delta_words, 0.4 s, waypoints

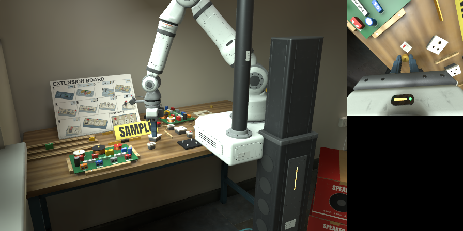R -95 467 1182, 1 100 0, 5 0 100, 20. Base. Camera 544, -1 31 95, 100 2 0

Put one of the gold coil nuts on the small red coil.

R left 100 up 1 near 10 tipnear 1 ccw 30 close 20 B500500500
